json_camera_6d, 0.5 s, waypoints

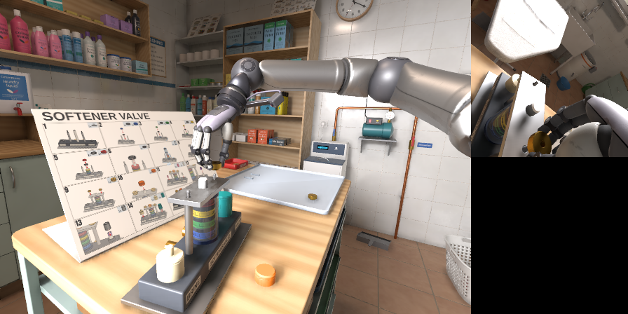R -40 11 452, -2 98 19, -72 12 -68, 19, tips 12 23 104, 18 55 106, 3 54 105, -10 48 102. Base. Camera 271, 3 -98 -19
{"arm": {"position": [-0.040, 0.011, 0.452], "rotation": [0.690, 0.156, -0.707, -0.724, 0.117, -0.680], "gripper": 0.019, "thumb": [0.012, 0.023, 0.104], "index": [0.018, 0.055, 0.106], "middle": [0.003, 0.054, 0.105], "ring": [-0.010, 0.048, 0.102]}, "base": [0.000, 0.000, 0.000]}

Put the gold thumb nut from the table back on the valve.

{"arm": {"position": [-0.041, 0.022, 0.453], "rotation": [0.688, 0.157, -0.708, -0.725, 0.117, -0.679], "gripper": 0.004, "thumb": [0.014, 0.037, 0.101], "index": [0.017, 0.046, 0.103], "middle": [0.004, 0.050, 0.104], "ring": [-0.010, 0.049, 0.102]}, "base": [0.000, 0.000, 0.000]}
